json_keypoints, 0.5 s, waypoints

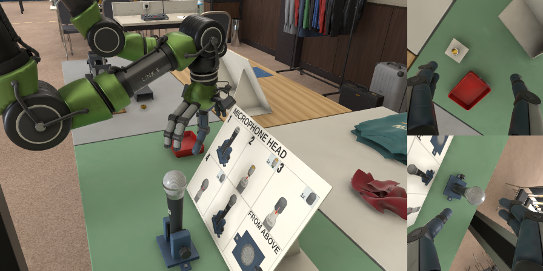R 436 -137 268, -38 -39 -84, -59 -60 55, 85, tips 0 -51 145, 12 51 147, -12 51 147. L 584 232 145, 13 -9 -99, -68 -73 -2, 126, tips 0 75 145, 12 -74 147, -12 -74 147. Base. Camera 333 -773 632, 19 86 -46, 98 -21 1
{"right": {"points": [481.7, -89.6, 368.9, 466.8, -105.3, 239.7, 405.3, -168.0, 297.0], "thumb": [0.0, -51.3, 145.3], "index": [11.5, 50.7, 146.6], "middle": [-11.5, 50.7, 146.6]}, "left": {"points": [568.4, 242.8, 263.2, 534.4, 178.6, 143.0, 633.5, 285.9, 146.3], "thumb": [0.0, 75.2, 145.4], "index": [11.5, -74.1, 146.5], "middle": [-11.5, -74.1, 146.5]}, "base": [0.0, 0.0, 0.000]}

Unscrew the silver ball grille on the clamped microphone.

{"right": {"points": [469.1, -125.9, 321.9, 446.2, -142.0, 197.0, 385.8, -186.1, 245.6], "thumb": [0.0, -39.9, 145.4], "index": [11.5, 42.0, 146.5], "middle": [-11.5, 42.0, 146.5]}, "left": {"points": [568.2, 242.7, 263.2, 534.4, 178.5, 143.0, 633.4, 285.8, 146.5]}, "base": [0.1, 0.0, 0.000]}
